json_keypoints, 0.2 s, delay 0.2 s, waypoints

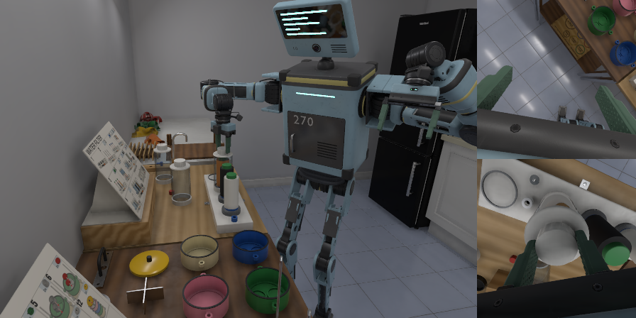R 329 -314 240, -1 0 -100, 10 99 0, 49. L 395 392 456, 44 -1 -90, 0 -100 1, 110. Base. Camera 1313 535 654, -75 -58 -33, -62 79 1
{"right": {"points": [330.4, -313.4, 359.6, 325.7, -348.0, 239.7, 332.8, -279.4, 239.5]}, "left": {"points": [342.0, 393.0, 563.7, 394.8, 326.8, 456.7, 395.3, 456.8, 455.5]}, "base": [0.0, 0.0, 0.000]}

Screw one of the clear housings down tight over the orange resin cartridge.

{"right": {"points": [331.2, -313.4, 359.8, 305.0, -332.5, 240.1, 355.6, -295.1, 239.6]}, "left": {"points": [341.6, 392.8, 562.9, 395.2, 326.8, 456.2, 395.7, 456.8, 455.2]}, "base": [0.4, -0.5, 0.000]}
